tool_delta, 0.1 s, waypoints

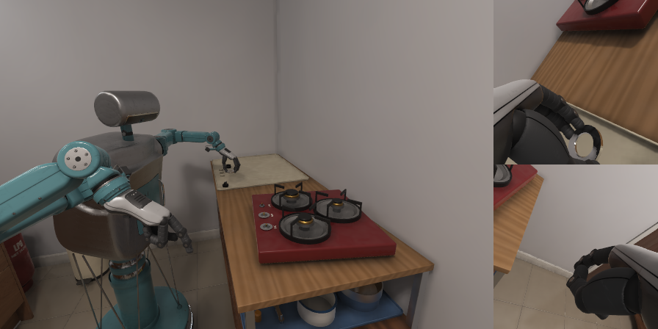R -199 296 401, 0 100 0, 97 0 -23, 0, tips 32 78 95, 29 110 121, 5 40 64. L -117 425 1303, 0 100 1, -97 0 26, 39, tips 15 -19 124, 21 -74 125, 4 -72 125. Base. Camera 529, -1 29 96, 100 5 0

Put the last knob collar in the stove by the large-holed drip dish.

R501501500500500500500t500500500i500500500m500500500 L563453491500501513486t501487497i500509498m500504499 B500499500
